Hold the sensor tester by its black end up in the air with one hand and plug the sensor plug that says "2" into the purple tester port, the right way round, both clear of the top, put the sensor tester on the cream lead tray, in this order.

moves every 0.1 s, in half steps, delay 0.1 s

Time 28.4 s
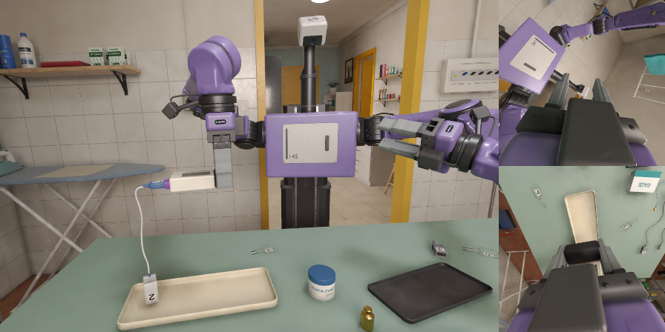C512 R486539370501600500516500401059e464493451 L571515390433481572467421448047e643512426

R528602502
R532608502
R539612503
R544616503e500544482
R546610502
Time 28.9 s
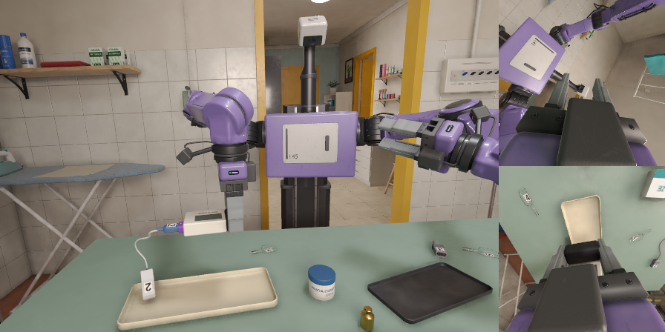C512 R492561370500600501517501401059e463500448 L571515390433481572467421448047e643512426

R541602502
R536584500
R532572502
R525558501
R519552502
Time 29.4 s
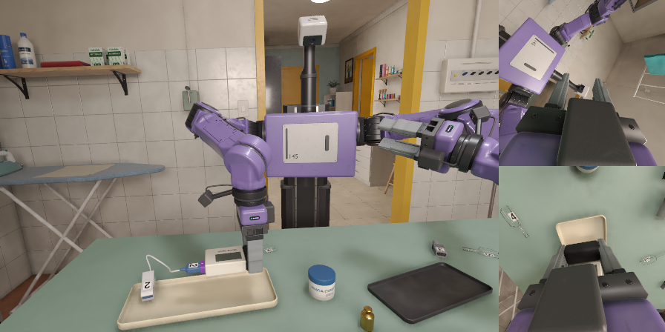C512 R499579370500600501517501401059e465506445 L571515390433481572467421448047e643511426

R511534499
hold
hold
hold
hold
hold
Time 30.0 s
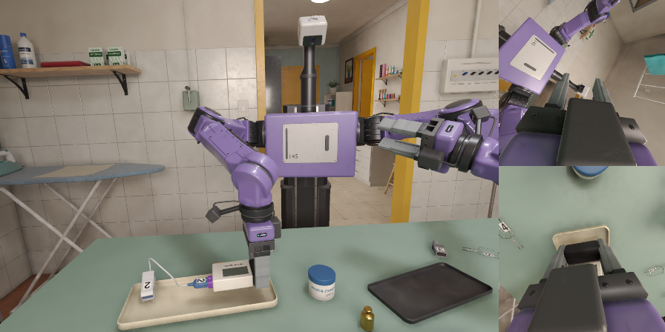C512 R502587370500600500516500401059e467509443 L571515390433481572467421448047e643511426

R500506500
R500512500
R501522502
R501528502500502500500
R500530500e498524496
R500528500e499518498
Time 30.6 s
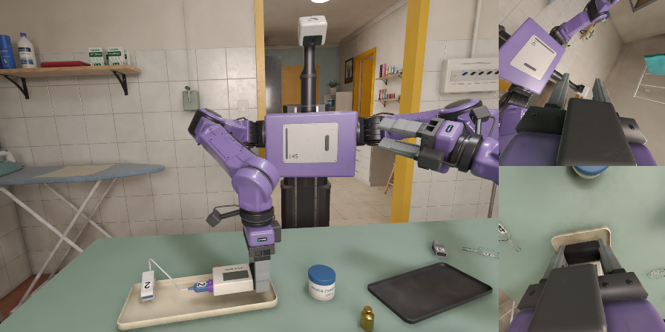C512 R502590371500600501516501401059e467510443 L571515390433481572467421448047e643511426

R500522500e499516498
R500514500
hold
R501502502
hold
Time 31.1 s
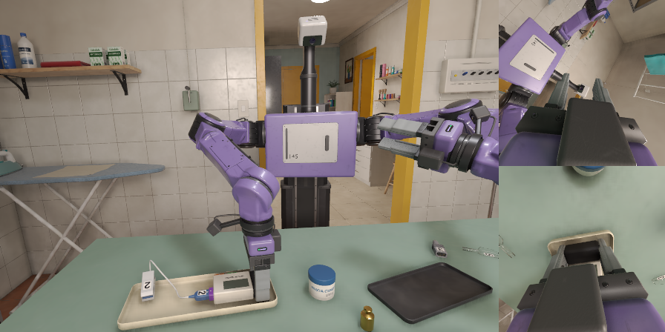C512 R502594370500600500516500401059e467513443 L571515391433481572467421448047e643511426

hold
R501504502502500499511
hold
R500502500
R500498500500500500500
hold
